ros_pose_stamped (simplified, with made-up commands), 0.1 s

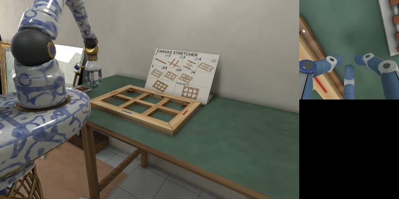R 468 232 68, -1 -1 -100, 78 62 -1, 17, tips 0 -21 147, 18 9 147, -7 4 147. Base. Camera -218 -581 404, 79 49 -38, 54 -84 3
pose: {position: {x: 0.4682, y: 0.2323, z: 0.0683}, orientation: {x: -0.436, y: -0.900, z: 0.006, w: 0.002}}
gripper: {position: 0.0166}
thumb: {thumb_x: 0.0000, thumb_y: -0.0213, thumb_z: 0.1468}
index: {index_x: 0.0176, index_y: 0.0089, index_z: 0.1472}
middle: {middle_x: -0.0068, middle_y: 0.0041, middle_z: 0.1468}
base: {forward: 0.0000, left: 0.0000, turn_left: 0.000}

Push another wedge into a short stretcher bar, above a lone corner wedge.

pose: {position: {x: 0.4528, y: 0.2833, z: 0.0670}, orientation: {x: -0.239, y: -0.971, z: 0.006, w: 0.005}}
gripper: {position: 0.0163}
thumb: {thumb_x: 0.0000, thumb_y: -0.0214, thumb_z: 0.1467}
index: {index_x: 0.0170, index_y: 0.0088, index_z: 0.1470}
middle: {middle_x: -0.0068, middle_y: 0.0041, middle_z: 0.1469}
